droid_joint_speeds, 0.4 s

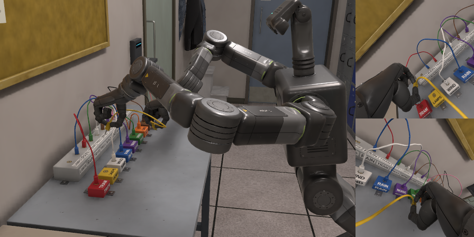R joints 123 18 -111 107 -116 87 -70, 541 -59 912, 15 -9 -99, 93 -33 17, 2, tips 19 34 107, 18 56 109, 6 44 63, -10 42 57, -22 42 51. L joints 113 45 -88 96 68 -67 45, 626 184 994, 16 0 -99, -97 18 -16, 2, tips 17 -34 107, 18 -57 109, 6 -45 62, -10 -43 56, -22 -42 51. Torso joints 184. Base. Camera 260 1175 1376, 15 -94 -32, -99 -16 1

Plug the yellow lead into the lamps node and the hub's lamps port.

[-0.20, -0.41, 0.21, -0.54, -0.16, -0.14, 0.53, 1.00, 0.000, 0.000, 0.000, 0.000, 0.000, 0.000, 0.000, 0.000, 0.000, 0.000, 0.000, 0.000, 0.000, 0.000, 0.000, -0.19, -0.12, 0.12, -0.60, 0.35, 0.38, 0.00, 1.00, 0.000, 0.000, 0.000, 0.000, 0.000, 0.000, 0.000, 0.000, 0.000, 0.000, 0.000, 0.000, 0.000, 0.000, 0.000, -0.001, 0.000, 0.000, 0.000]
